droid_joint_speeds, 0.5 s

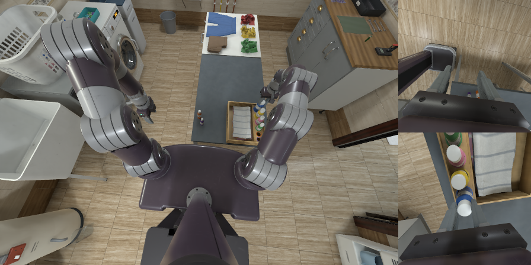R joints 20 61 20 54 0 45 -20, 545 -370 959, -1 0 -100, 0 100 0, 31. L joints 23 14 32 118 -1 16 -113, 325 302 1052, 0 0 -100, 100 -1 0, 60. Torso joints 862. Base. Camera -1 5 1712, 36 3 -93, 9 -100 0

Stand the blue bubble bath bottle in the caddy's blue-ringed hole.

[0.00, 0.00, 0.00, 0.00, -0.01, -0.01, 0.01, 0.50, 0.00, 0.00, 0.00, 0.00, 0.00, 0.00, 0.00, 0.36, 0.000, 0.000, 0.000, 0.000]
